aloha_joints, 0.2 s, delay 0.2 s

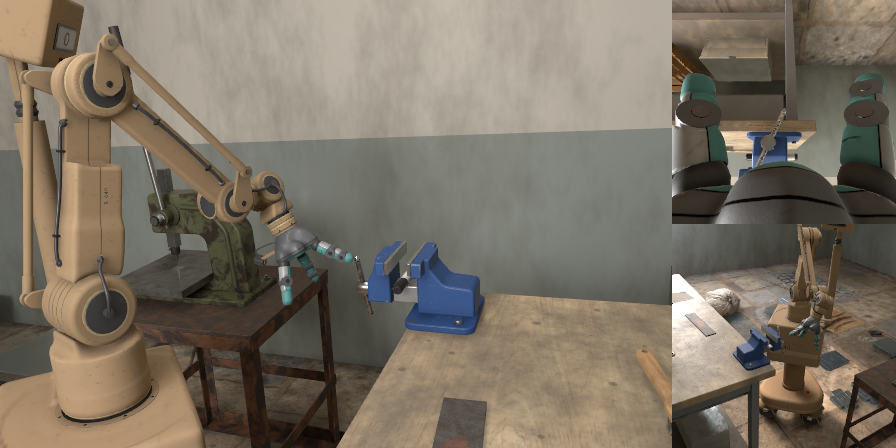R joints -25 11 136 -27 81 12, 471 96 946, 34 -34 -88, 92 30 24, 133, tips 0 -80 120, 70 40 120, -83 48 109. Torso joints 25. Camera 76 -1002 1361, 37 89 -25, 91 -40 -7
[-0.432, 0.194, 2.369, -0.474, 1.406, 0.213, 1.00, 0.000, -0.080, 0.120, 0.070, 0.040, 0.120, -0.083, 0.048, 0.109, 0.025]

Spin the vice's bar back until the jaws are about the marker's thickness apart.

[-0.385, 0.210, 2.362, -0.467, 1.385, 0.171, 1.00, 0.000, -0.081, 0.120, 0.069, 0.040, 0.120, -0.087, 0.050, 0.104, 0.025]
